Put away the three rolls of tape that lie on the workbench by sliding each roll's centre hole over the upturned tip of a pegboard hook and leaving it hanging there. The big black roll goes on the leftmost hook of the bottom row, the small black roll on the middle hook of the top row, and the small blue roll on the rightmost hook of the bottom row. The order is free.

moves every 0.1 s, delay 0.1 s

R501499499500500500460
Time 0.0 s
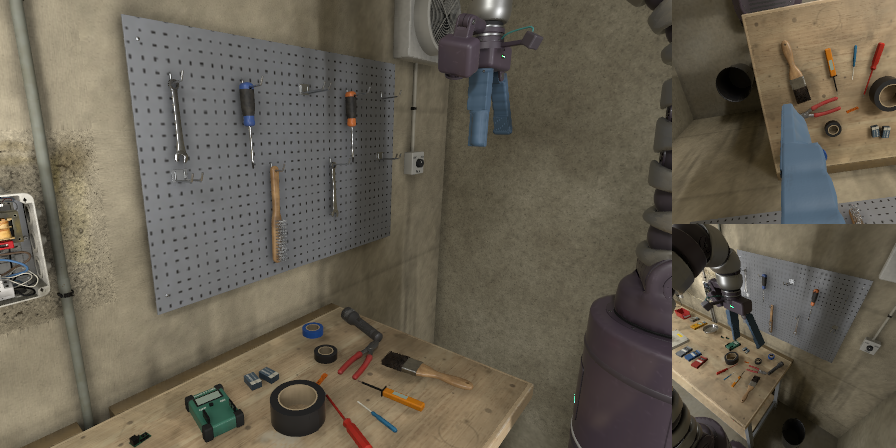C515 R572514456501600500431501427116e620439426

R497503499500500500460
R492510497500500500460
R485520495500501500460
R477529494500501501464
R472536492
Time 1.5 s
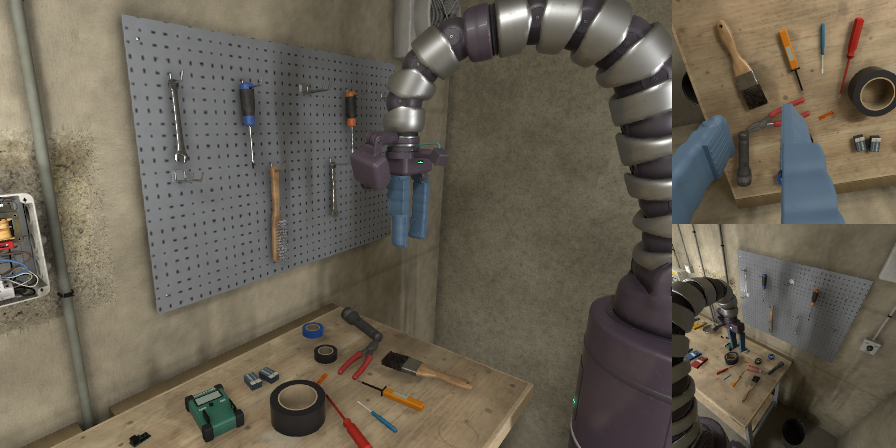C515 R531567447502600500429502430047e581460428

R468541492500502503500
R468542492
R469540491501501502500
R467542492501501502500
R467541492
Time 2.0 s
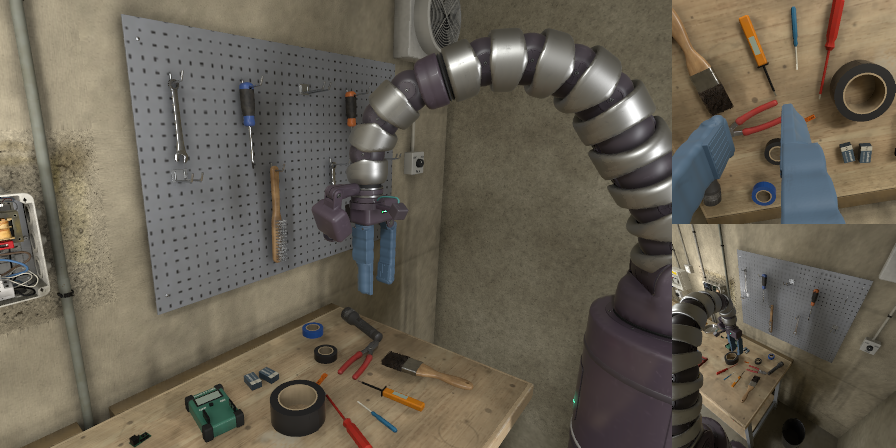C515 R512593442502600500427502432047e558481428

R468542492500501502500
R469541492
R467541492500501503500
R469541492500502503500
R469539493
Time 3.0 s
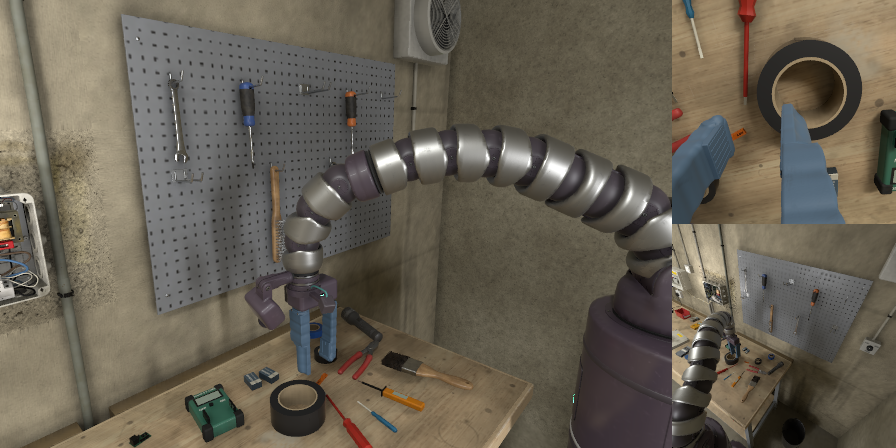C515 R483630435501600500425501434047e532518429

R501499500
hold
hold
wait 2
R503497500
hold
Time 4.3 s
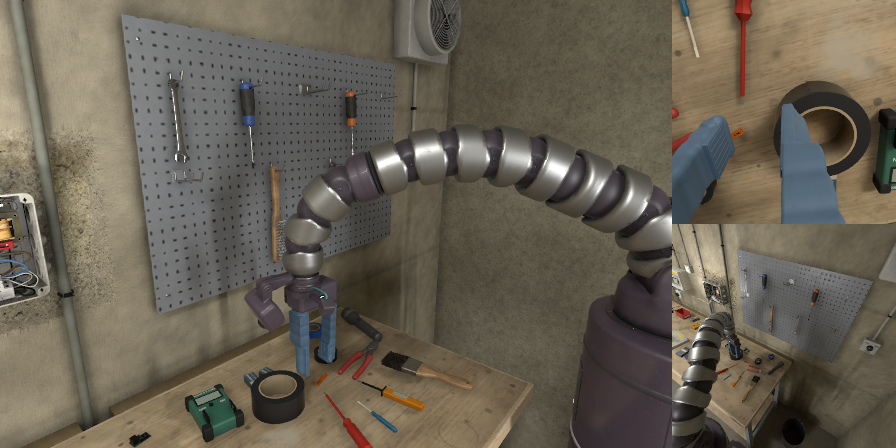C515 R482630436500600501425500434047e532518430

R479512515
R487518510
R494522506
R501525502
R501522501
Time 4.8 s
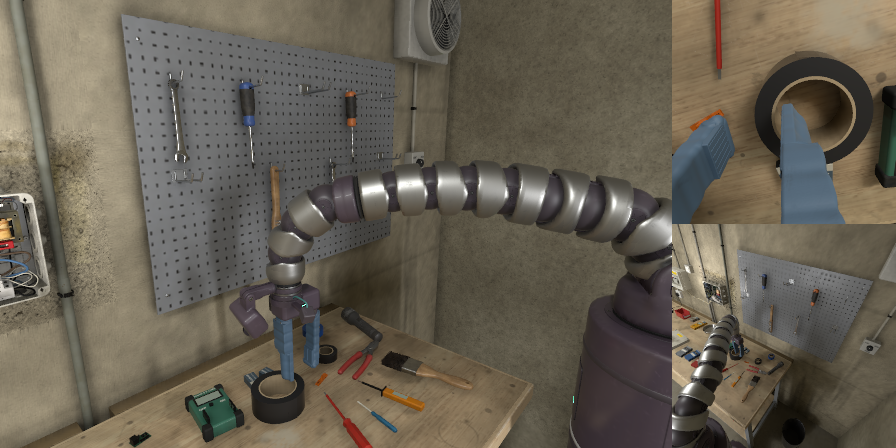C515 R474639442501600500425501434047e526534436

R502517502
R503511502
R503505501
R503501500
hold
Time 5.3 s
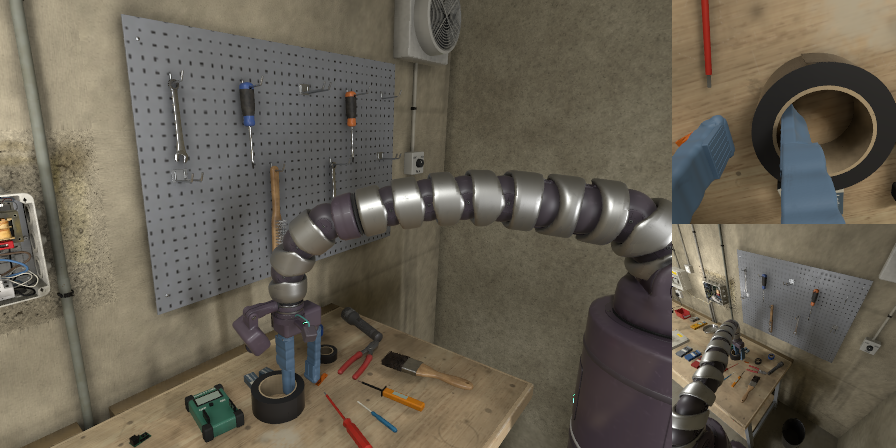C515 R475648443500600500425500434047e526539437

hold
R502498500500500500461
hold
hold
hold
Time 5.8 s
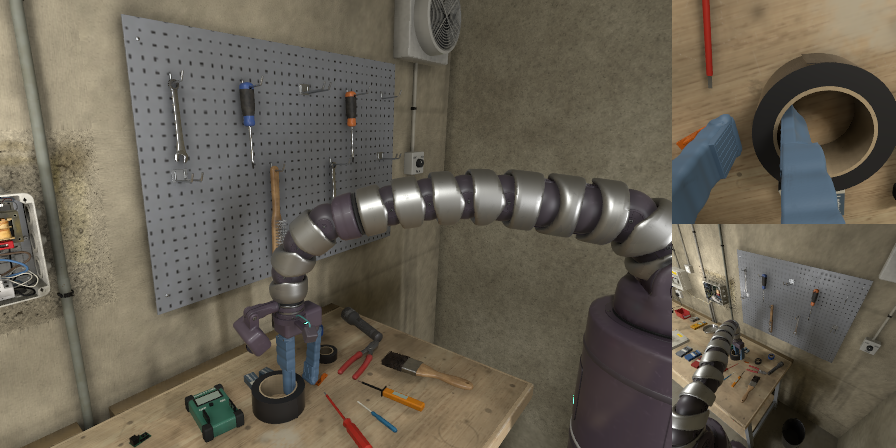C515 R475648443500600500425500434032e526539437

R501498500
hold
hold
hold
R502490500501500502500
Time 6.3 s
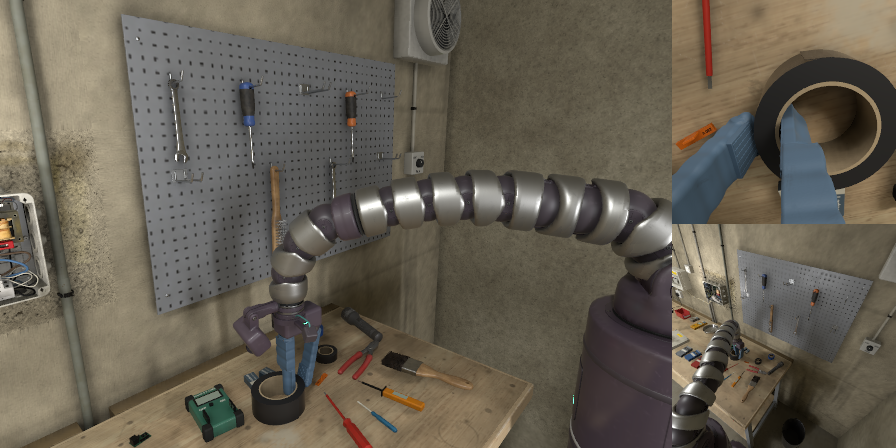C515 R475648443500600500425500434022e526540437

R502480499502500503500
R502467498503501505500
R502457498504501505500
R501450498506501507500
R500447498507501508500
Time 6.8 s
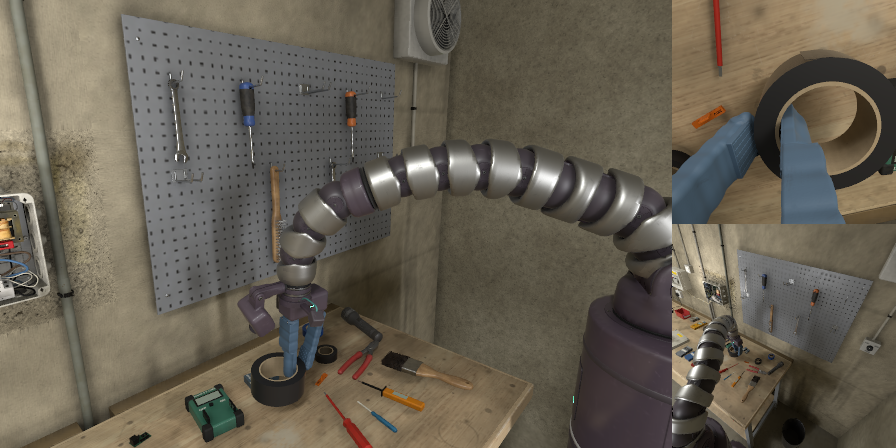C515 R475634442492600506424498435022e530525432

R496445499508502511500
R494446500509502512500
R492449501510502512500
R491451502511502513500
R490454502511502513500
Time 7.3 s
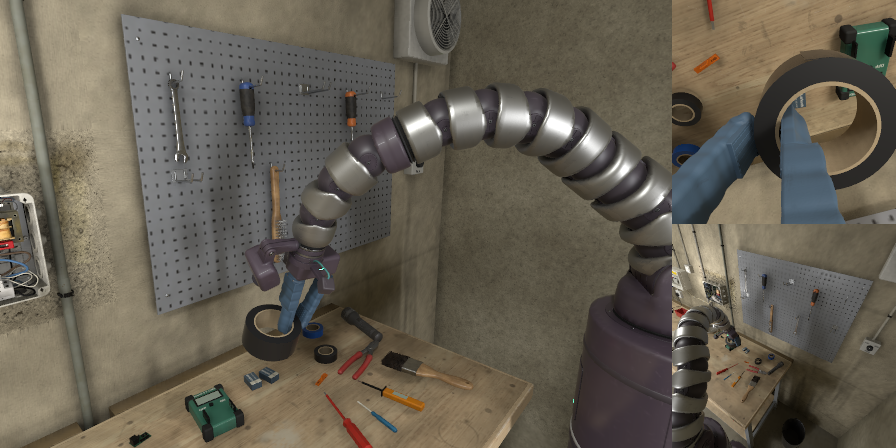C515 R472607443472593523423492437022e542501418

R490455502511502514500
R491457503511502514500
R489455503511502514500
R490453503511503513500
R488452504511503514500
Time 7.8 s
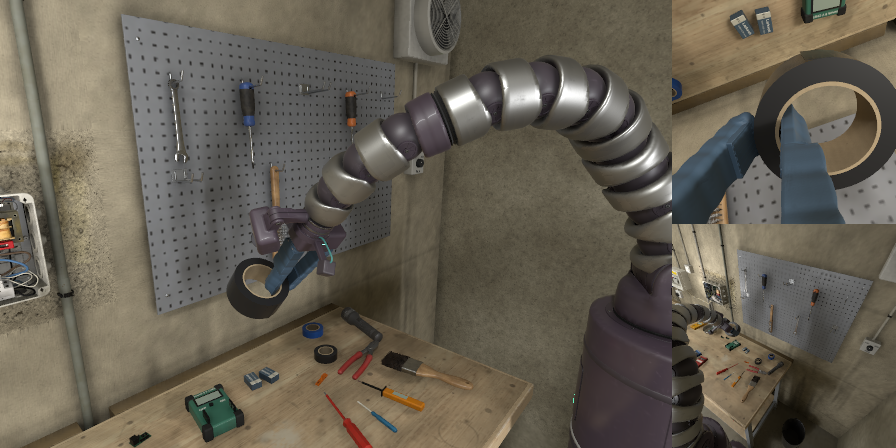C515 R465581445450575544423485438022e555493397

R486448504511502514500
R485448506510501513500
R484447507509501513500
R485448509509502512500
R483449510508502511500e499496502
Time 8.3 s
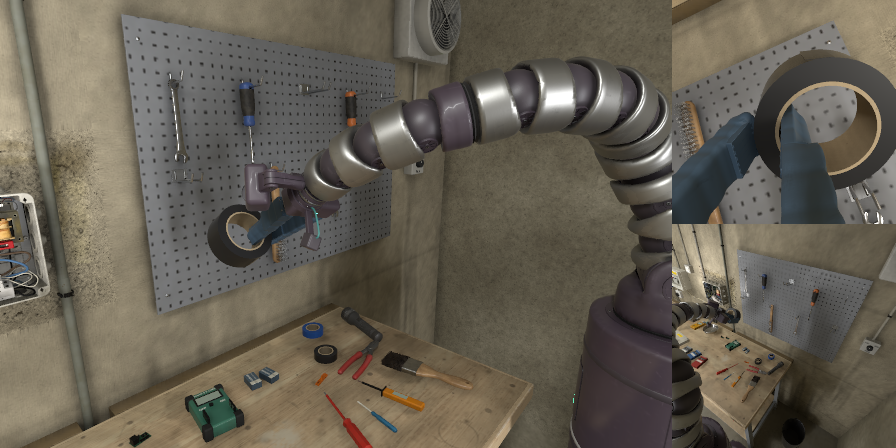C515 R456554448438553558425479437022e561494391

R482450510507501510500
R484456509506500508500
R486459508505500507500
R491469507504500505500
R494479504
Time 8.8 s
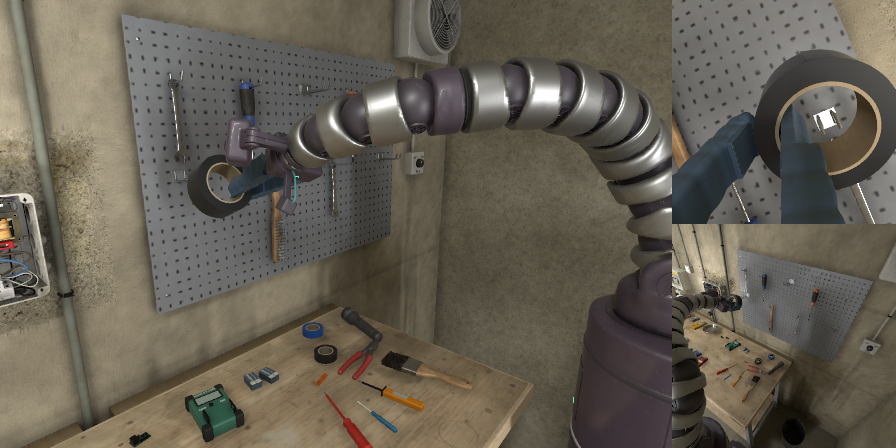C515 R446533453433539563426476436022e558492397

R499490503501500502500
R501495502
hold
hold
R496499504
R490501510
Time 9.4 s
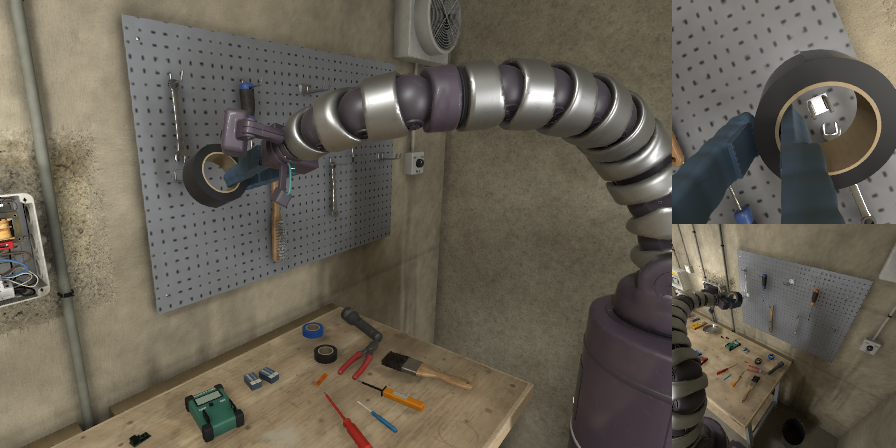C515 R446531453433537564427476436022e558492398

R486504514
R486504515
R486506513
R488508514
R489509513
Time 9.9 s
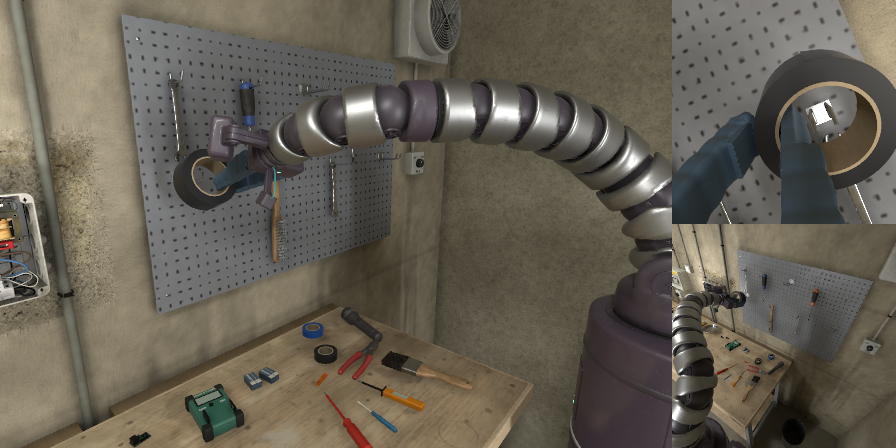C515 R438534460433538564426476437022e550498409

R490507511
R492508510501500501500
R492505508502500503500
R493503507503500504500
R494503507504499505500
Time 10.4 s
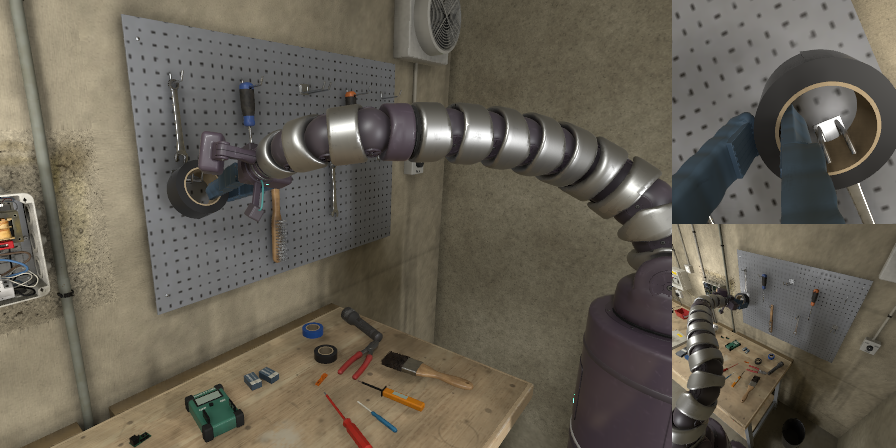C515 R432540466432536564427476436022e544506417

R496501507506499507500e498516502
R498500506507500508500e498516498
R498500505507501508500e496520500
R497501505507500508500e495523504
R497502505507500508500e496527506
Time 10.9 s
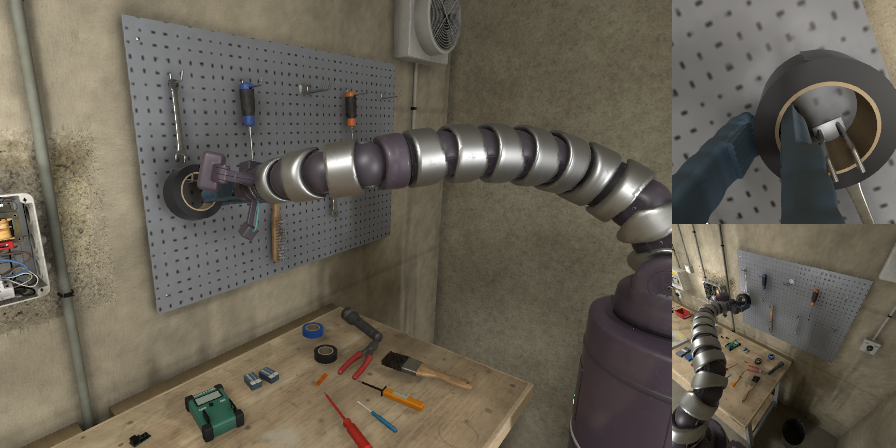C515 R428542469429521567430475433022e543515418

R498502505507500508500e497528507
R500499503505500506500e496518504
R501499502503500503500
hold
R501498500
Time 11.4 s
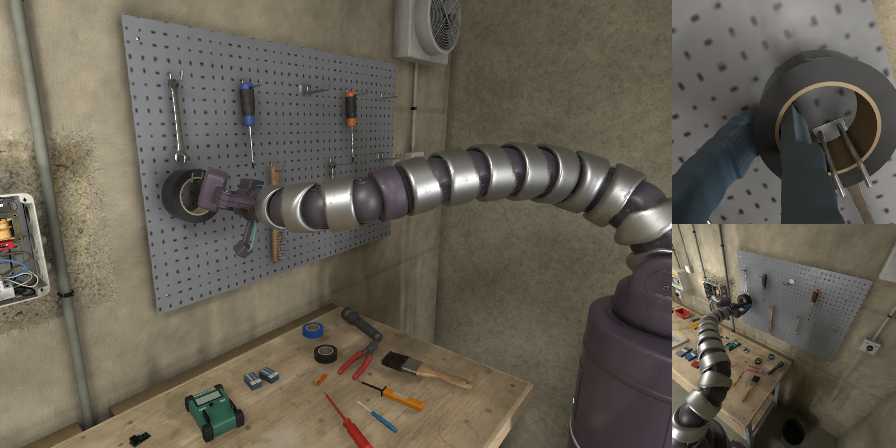C515 R426544471427505568433474430022e542526420

hold
hold
R502498500500500500526
hold
hold
hold
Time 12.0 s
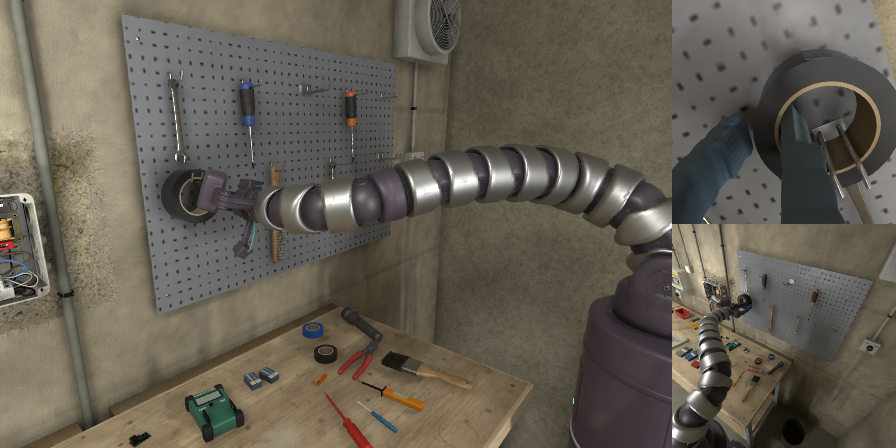C515 R426544471427505568433474430039e541526420

hold
hold
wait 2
R503497500
hold
hold
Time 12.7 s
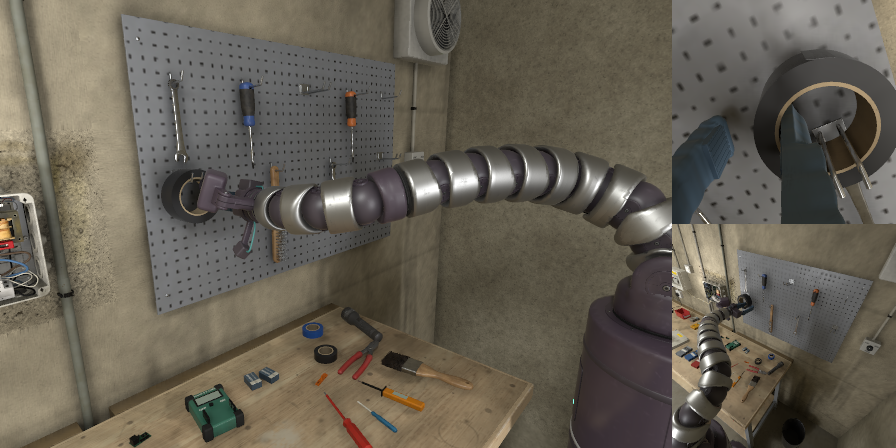C515 R426544471427505568433474430048e542526420

hold
R505498494500500500529e499492490
R509497485e503485478
R519495475499500500500
R528496471498500498500
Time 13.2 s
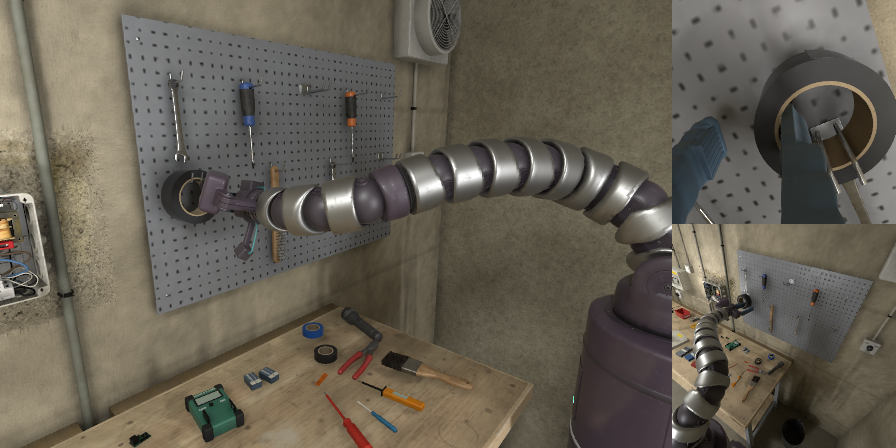C515 R427544468427505568433475430063e542523415

R530498474494501494500
R527500478490501489500
R525499478487501487500
R525501477486501486500
R526504477486501486500
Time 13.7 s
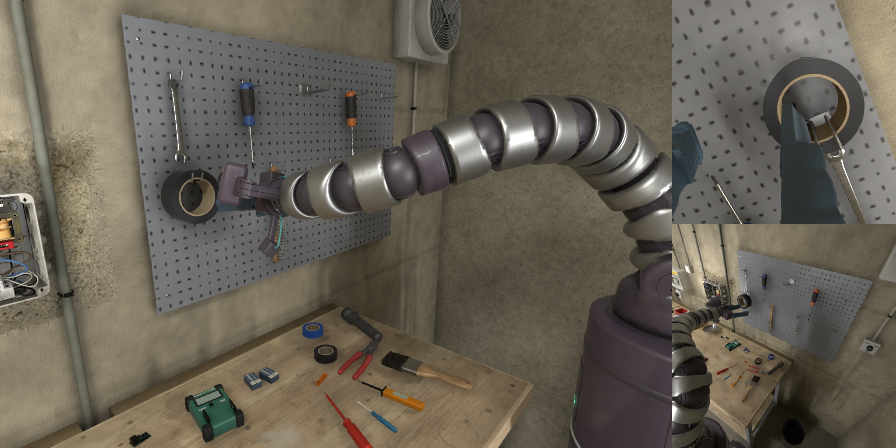C515 R441544456428522566430475433077e553505395

R526509480487500485500
R525515487488498484500
R524525495488497484500
R522534503489495485500
R521543511490494485500
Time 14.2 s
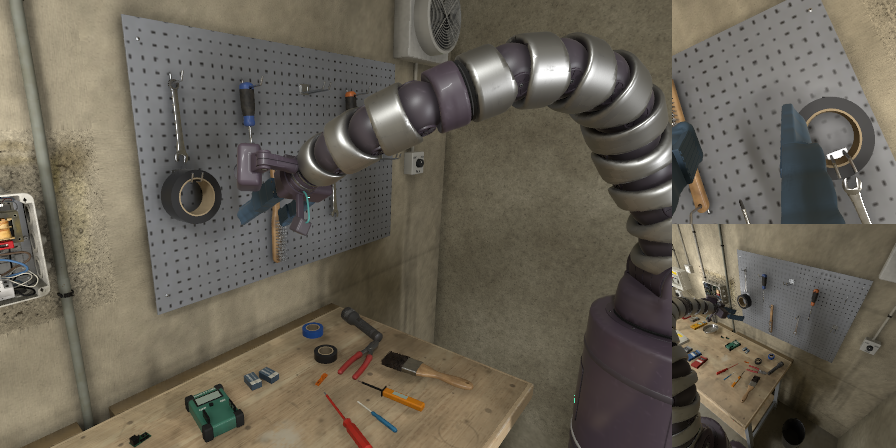C515 R455553448437556554426480436077e558482398

R519545516491493485500
R519547518492492485500
R520547519492492486500
R521545519491492486500
R520544519492492487500
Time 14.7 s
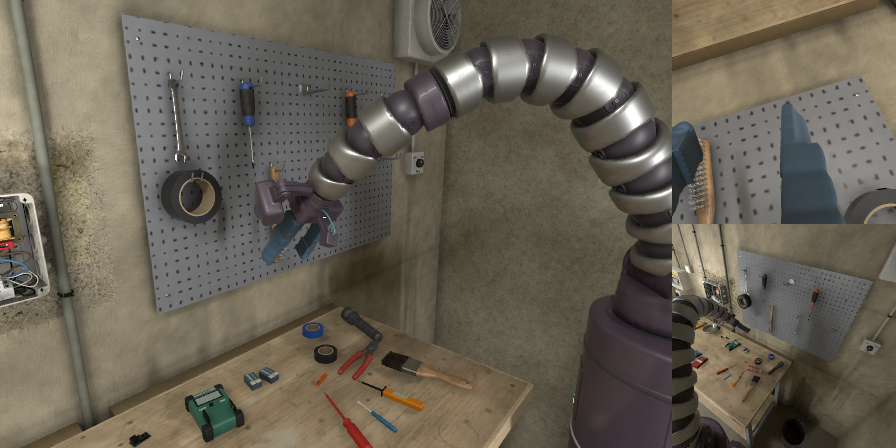C515 R465579456449578535432488428077e555485423

R520546519492492487500
R519546518492492487500
R520545518492492486500
R521544518493492486500
R521546519493492486500
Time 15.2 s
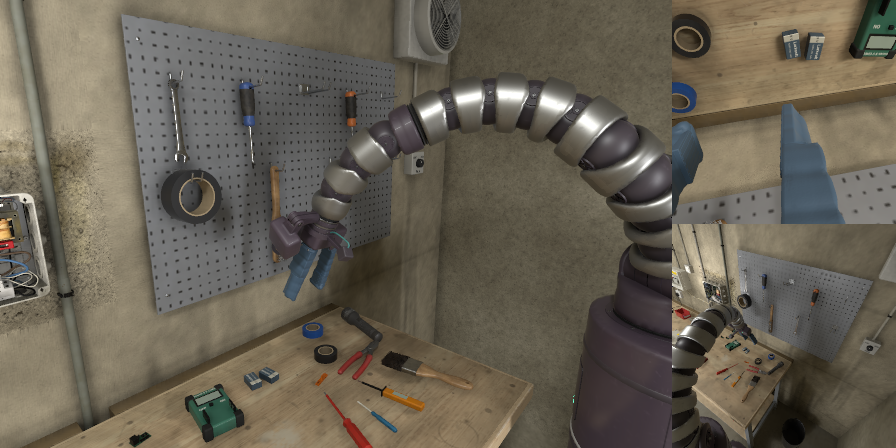C515 R474602465464592517440491421077e552497441

R519543518494493488500
R518542518494492488500
R518539518494492488500
R516536516495493489500
R513529511496495492500
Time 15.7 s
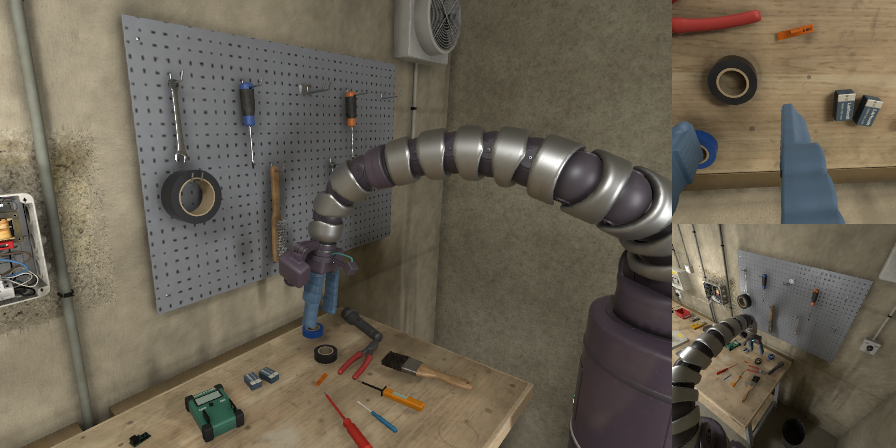C515 R484626475487599499450492414077e541520451

R509519506497496494500
R507509504498498497500
hold
R502498500500500500500
hold
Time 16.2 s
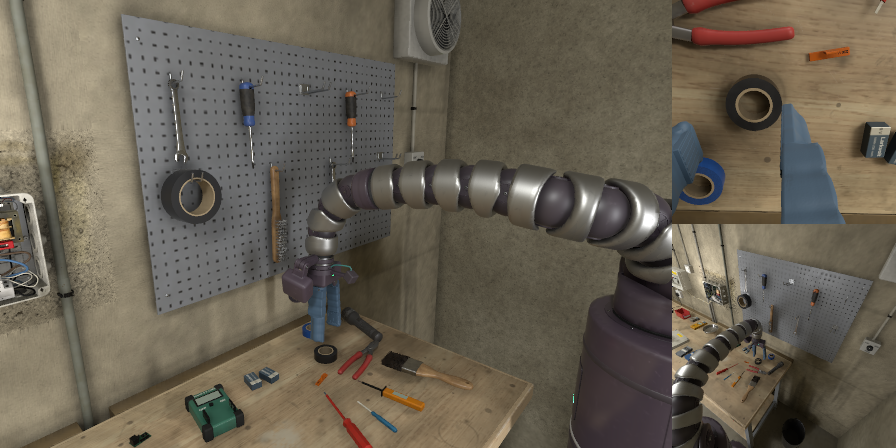C515 R488636478496600493455492411077e537532455

hold
hold
R501498500
R500498501
hold
hold
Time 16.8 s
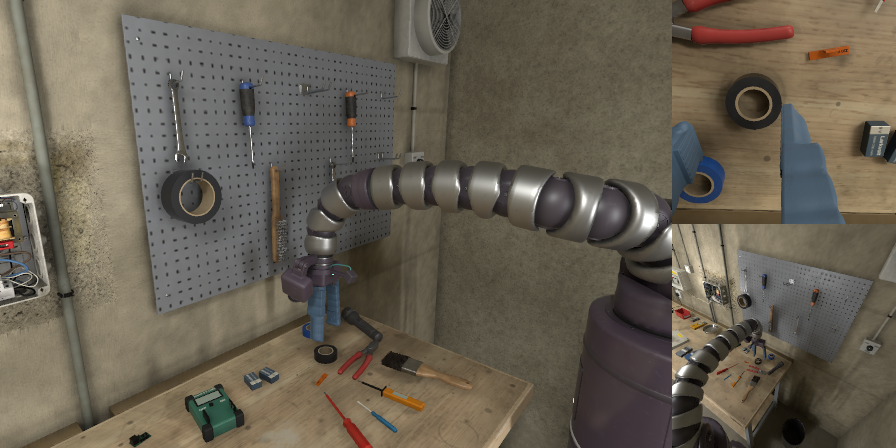C515 R488636479497600493455493411077e536533455

R502499499
R504505497
R505512495
R505517494
R503520495
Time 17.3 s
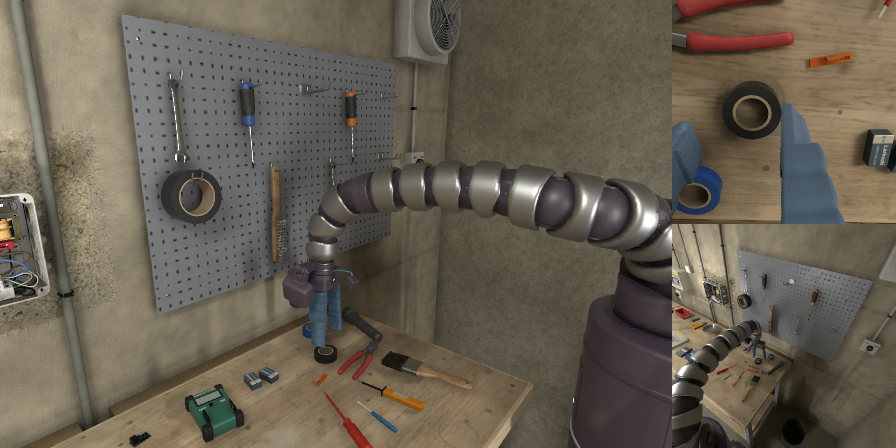C515 R489640477497600493455493411077e536534455

R502521496
R502520498
R502515500
R503510502
R503504503
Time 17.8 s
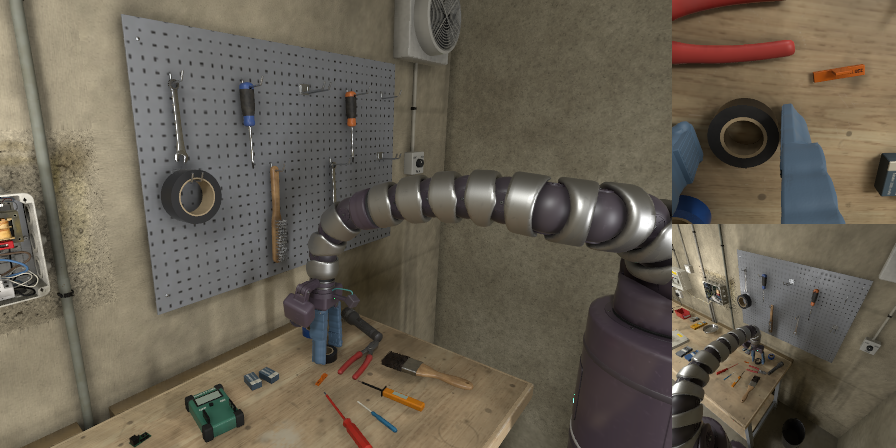C515 R490652476497600493455492411077e535541455

hold
hold
hold
R501498500500500500469
hold
hold
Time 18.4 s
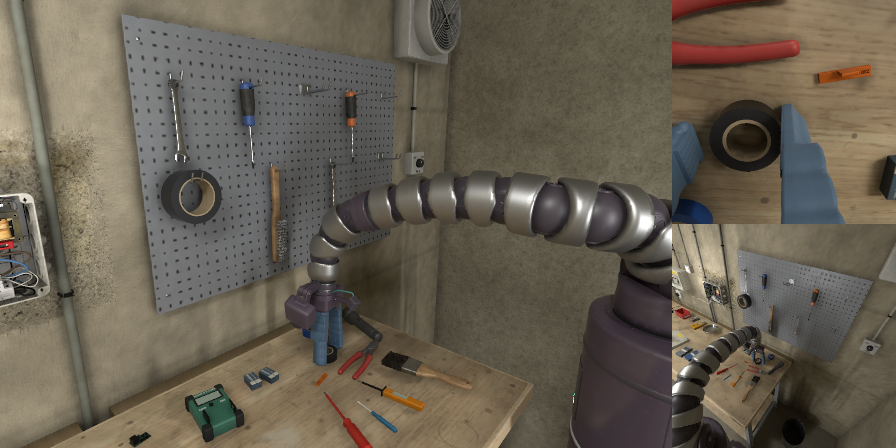C515 R490652476497600493455492411075e535542455

hold
hold
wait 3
R502490499
R503479499
R504465498e505477497
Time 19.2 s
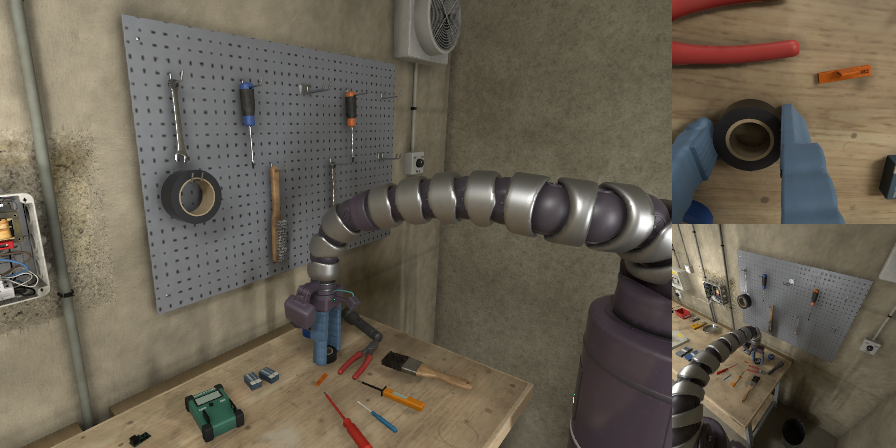C515 R490650476497600493455493411060e536538455

R504454498
R504448498501500500500
R505447501501501501500
R506446504502501503500
R505444507503502504500
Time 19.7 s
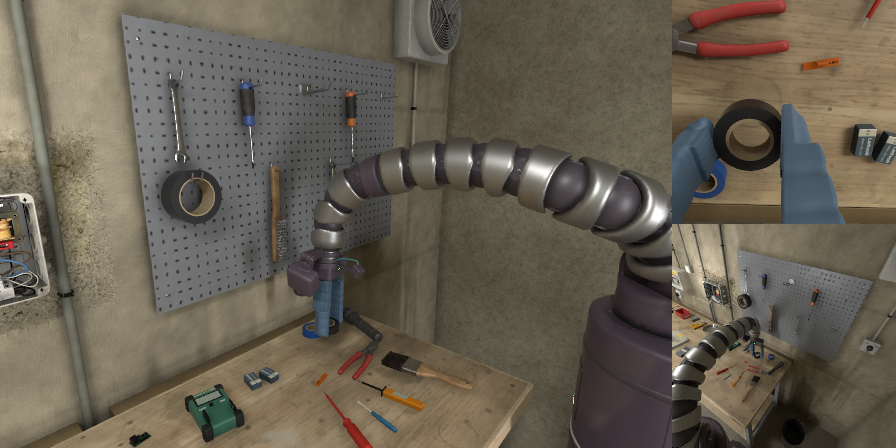C515 R491626475494600495454493411060e544515454

R506443509504502505500
R506444510504502506500
R506444511505502507500
R505445512505503508500
R505444512505503508500
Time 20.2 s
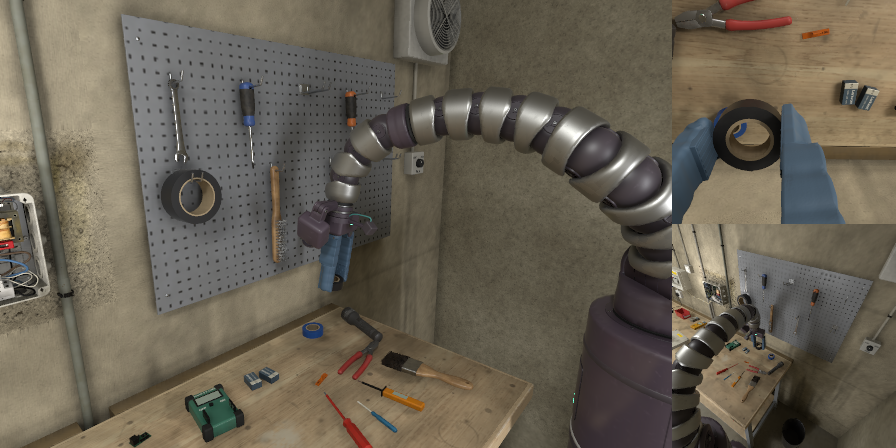C515 R493599480483598504452495412060e556496455

R506447511505502508500
R505446511505502508500
R505445511505502508500
R505444511505502508500e528475497
R505445511506503508500
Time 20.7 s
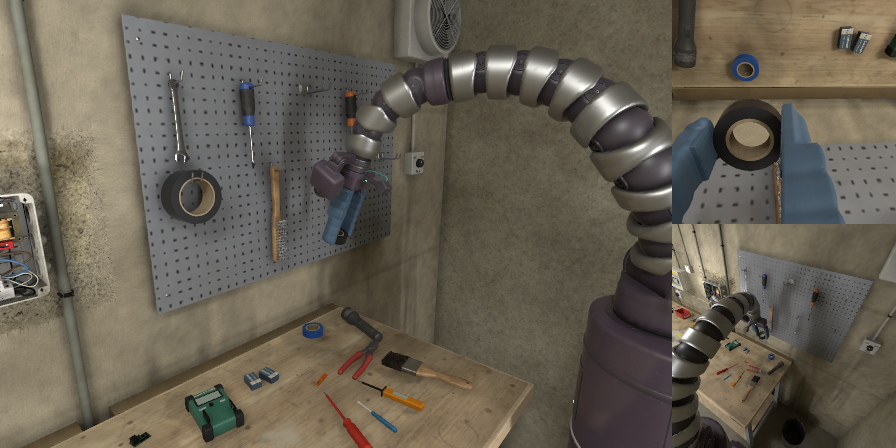C515 R496567487467593516449496414060e577473454

R505446511506503508500
R505446512506502508500
R505444511506502508500
R506446510506502508500
R505445511506502508500
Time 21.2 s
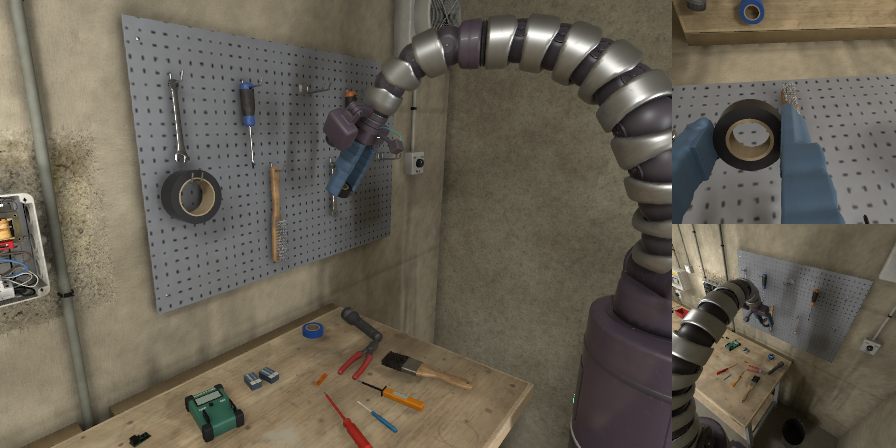C515 R497541493455586526446498416060e587463451

R506445511505503508500
R505446511505503508500
R505445511506502509500
R505444511507502509500
R506444511506503509500
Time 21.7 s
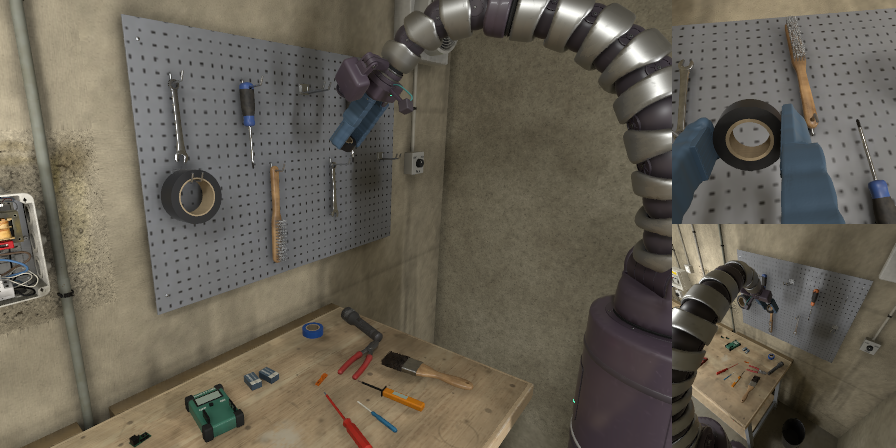C515 R499512499445575537442498418060e598454446

R506446510506503508500
R505445511506503509500
R502445512507502509500
R498445515507502509500
R493452516507503509500
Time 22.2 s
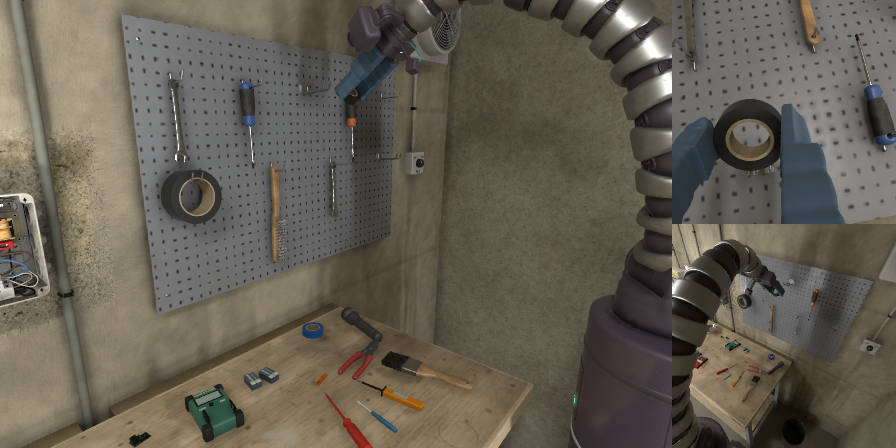C515 R501480506435560548439497421060e604447442

R489459516507503509500
R490470513506502508500
R493481509504502506500
R497491505
hold
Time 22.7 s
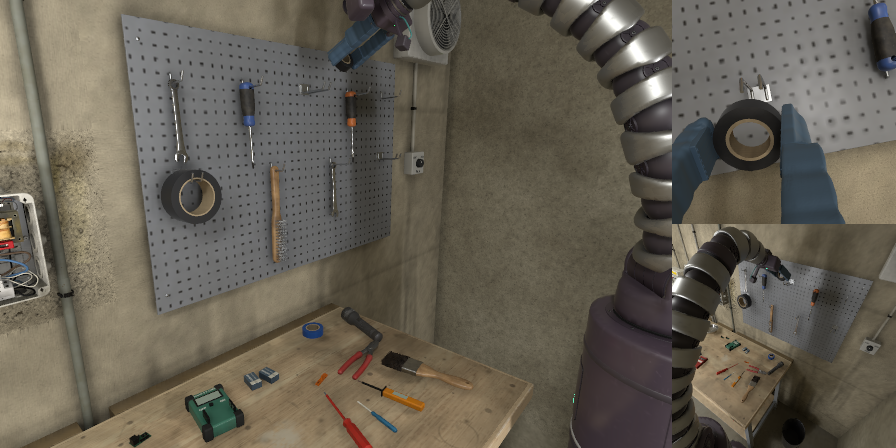C515 R496464512431547555437496423060e600447442

hold
hold
hold
R501499499
R501499498
R501499497
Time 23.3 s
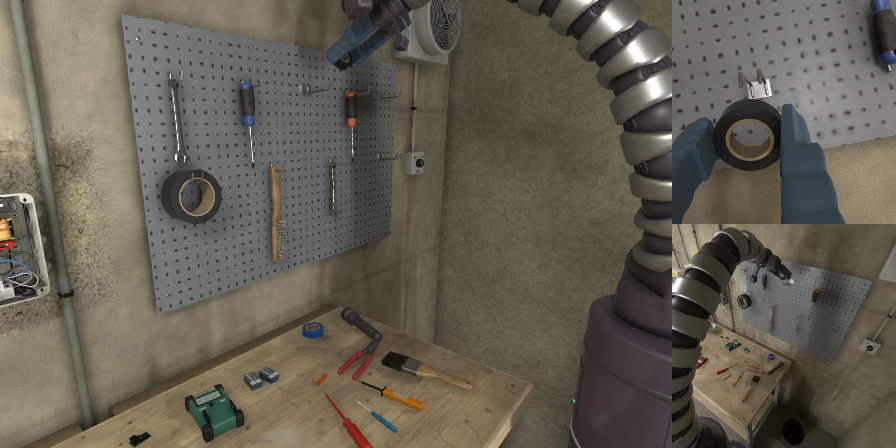C515 R496464513431547555436496423060e600447442

R501499498
hold
hold
R498506502
R495514505
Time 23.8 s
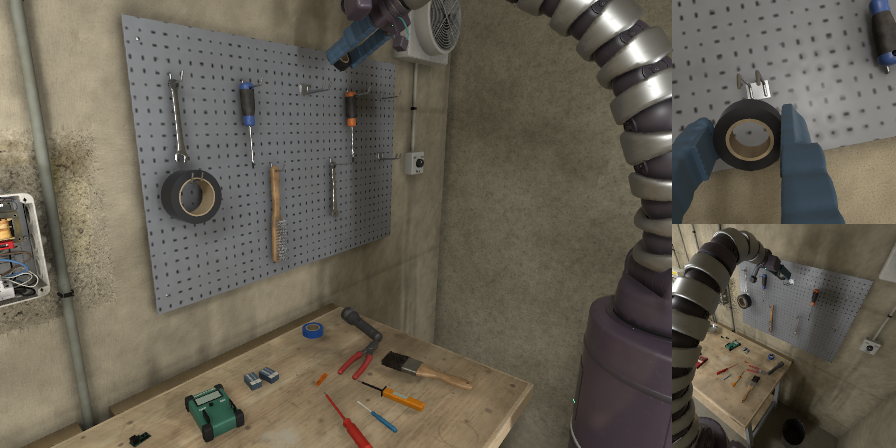C515 R496464513431547555436496423060e599447442

R492519508
R492520510
R493517508
R495514506
R495509505
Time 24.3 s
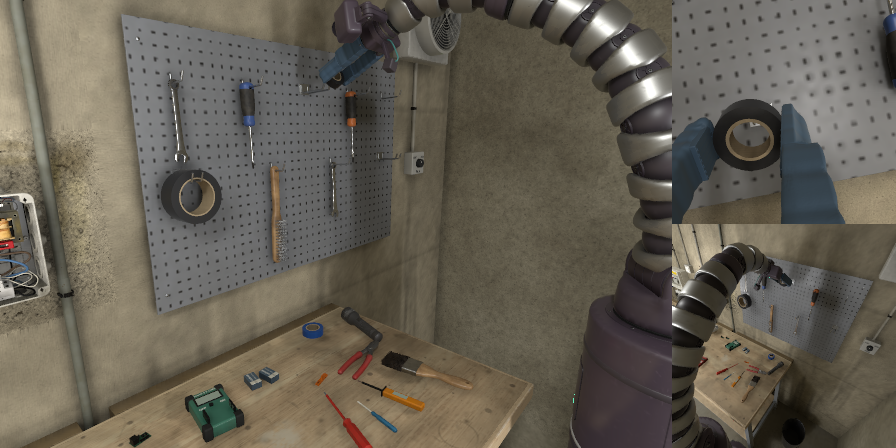C515 R491475517431547555436496423060e597451445

R495507505
R495506505
R496505505
R496505505501500501500
R496505505502500502500
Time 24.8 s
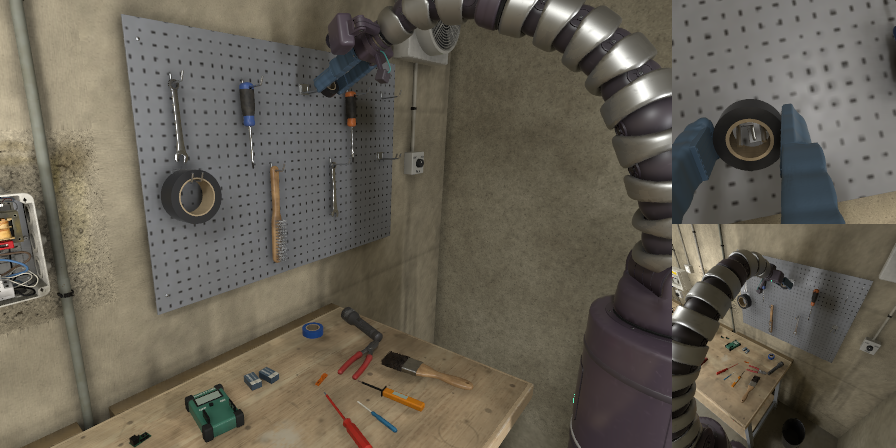C515 R487481521431546555436496423060e593454448

R497502504503500503500
R498498503505500505500
R499498502507500507500
R498497501508500509500
R497497501509499510500
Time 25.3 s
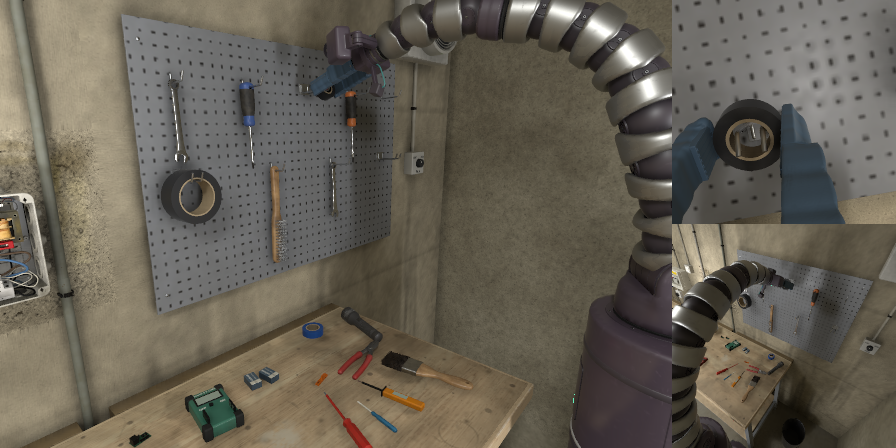C515 R485482523427533560436498424060e595455446

R496497501509499510500
R497499501508498509500
R497499500507498507500
R498498500506499507500
R498499499505499506500
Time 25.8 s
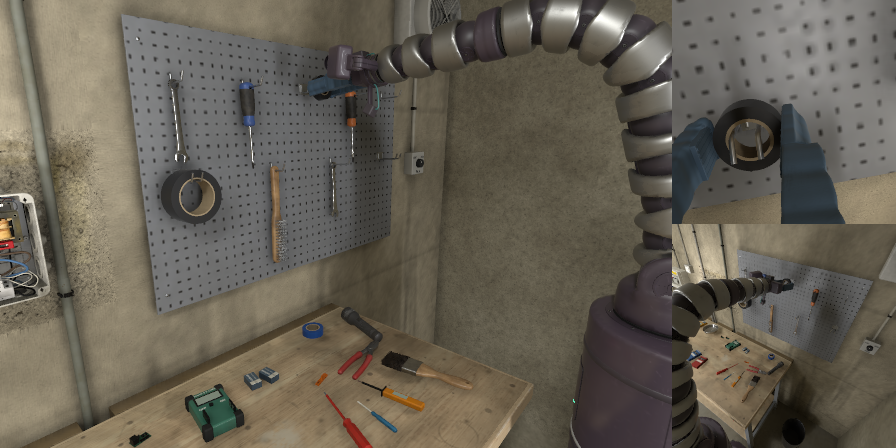C515 R483482524423515562437499422060e590459438

R498501500505500505500e480525483
R498503501504500504500
R498506501
R499503499501499501500
R500500498
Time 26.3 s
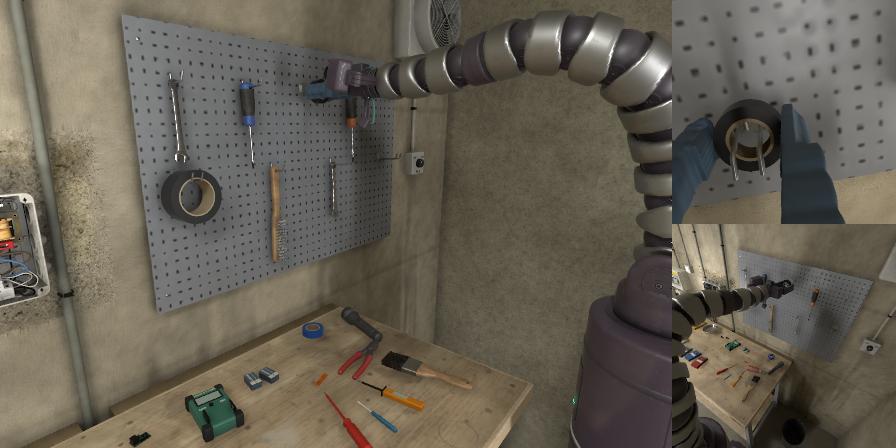C515 R482484526422505563437500422060e581470430

hold
hold
R500499498500500500517
hold
R501499499
hold
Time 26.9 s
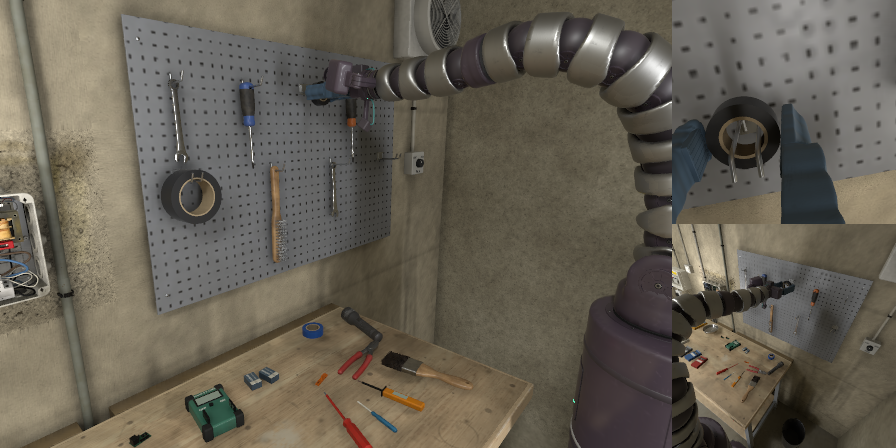C515 R482484525422505563437500422076e581470430

R502498500
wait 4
R502498500
hold
R503498500
hold
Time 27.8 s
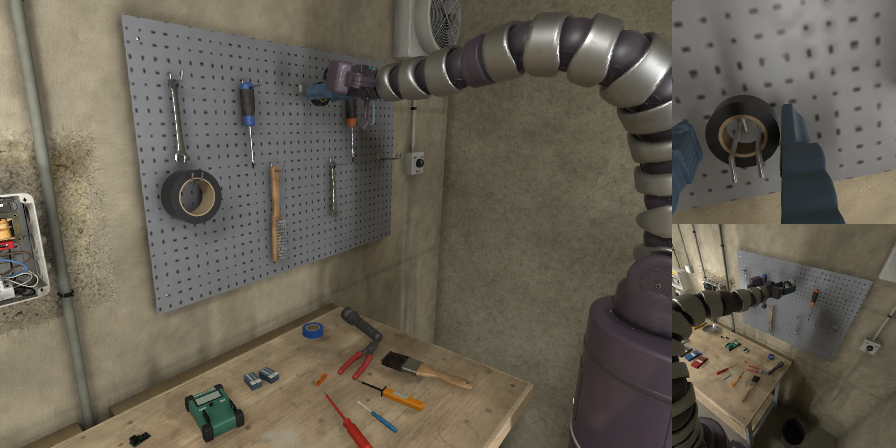C515 R482484525422505563437500422077e581470430

hold
R502498499
R505498494498500499500
R510498488497500497500
R516498485495501495500
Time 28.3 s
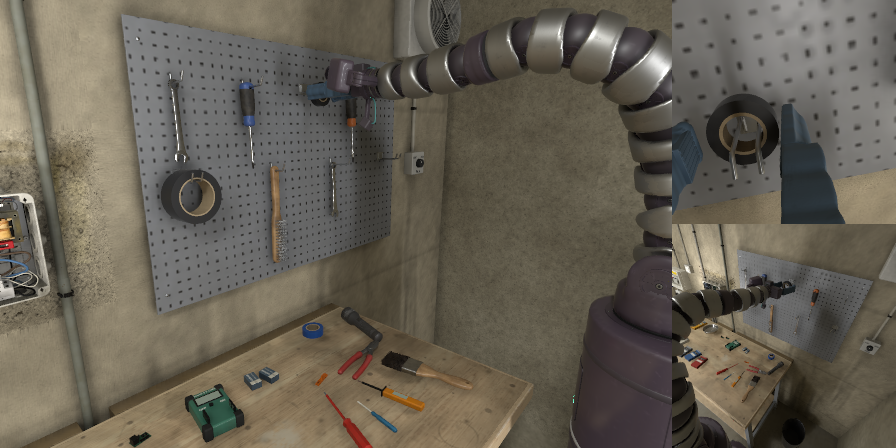C515 R483484524422507562437499422077e582469430

R519499485494501493500
R520500485493501492500
R521500484492500492500
R522501483491500491500
R522502482491501490500
